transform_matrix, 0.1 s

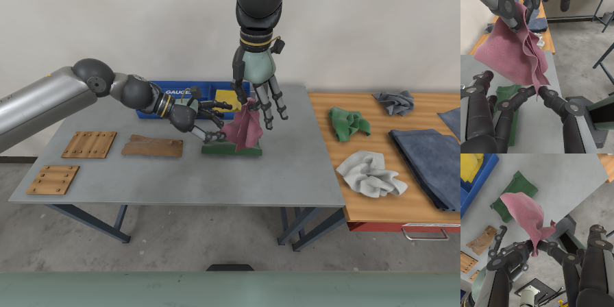R 515 -47 333, 0 0 -100, -66 -75 0, 0, tips 0 -13 144, 23 89 140, 0 5 144, -23 77 145. L 502 27 249, -3 -84 -55, -99 10 -10, 0, tips 0 11 146, 23 -78 145, 0 -6 148, -23 -77 145. Base. Head 0 54. Camera 128 2 665, 58 0 -81, 0 -100 0
right matrix: 0.754 -0.657 -0.001 0.515 -0.657 -0.754 -0.003 -0.047 0.001 0.003 -1.000 0.333; gripper: 0.000; thumb: 0.000 -0.013 0.144; index: 0.023 0.089 0.140; middle: 0.000 0.005 0.144; ring: -0.023 0.077 0.145
left matrix: -0.133 -0.991 -0.029 0.502 -0.537 0.097 -0.838 0.027 0.833 -0.096 -0.545 0.249; gripper: 0.000; thumb: 0.000 0.011 0.146; index: 0.023 -0.078 0.145; middle: 0.000 -0.006 0.148; ring: -0.023 -0.077 0.145
base: 0.000 0.000 0.000
head: -0.001 0.949

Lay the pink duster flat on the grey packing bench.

right matrix: 0.706 -0.708 -0.002 0.513 -0.708 -0.706 0.013 -0.050 -0.010 -0.008 -1.000 0.344; thumb: 0.000 0.000 0.139; middle: 0.000 -0.012 0.136; ring: -0.023 0.077 0.146
left matrix: -0.168 -0.986 -0.004 0.501 -0.627 0.109 -0.771 0.036 0.761 -0.127 -0.637 0.276; thumb: 0.000 -0.008 0.137; index: 0.023 -0.079 0.145; middle: 0.000 0.019 0.133; ring: -0.023 -0.078 0.145
head: -0.003 0.949
